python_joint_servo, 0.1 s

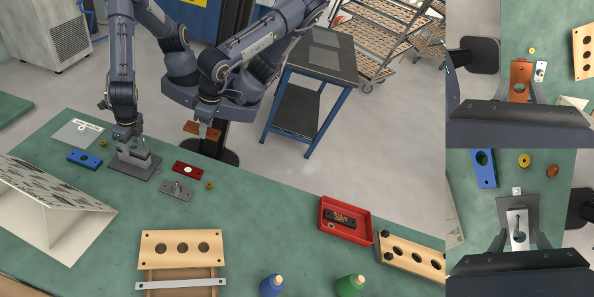R joints -7 47 3 89 -29 51 -63, 523 -141 890, 0 0 -100, -100 -1 0, 56. L joints -13 31 11 92 -26 68 -55, 469 102 1031, 0 1 -100, 100 0 0, 42. Torso joints 535. Base. Camera 1032 253 1576, -68 -10 -73, -30 94 16
right.servo_j([-0.116, 0.826, 0.044, 1.546, -0.501, 0.890, -1.093])
right.gripper.move(0.056)
left.servo_j([-0.222, 0.534, 0.192, 1.609, -0.460, 1.189, -0.962])
left.gripper.move(0.042)
torso.move(0.535)
base.move(0.000, 0.000, 0.000)

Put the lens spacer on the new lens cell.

right.servo_j([-0.122, 0.796, 0.053, 1.538, -0.490, 0.929, -1.101])
left.servo_j([-0.222, 0.532, 0.193, 1.608, -0.458, 1.192, -0.963])
left.gripper.move(0.032)
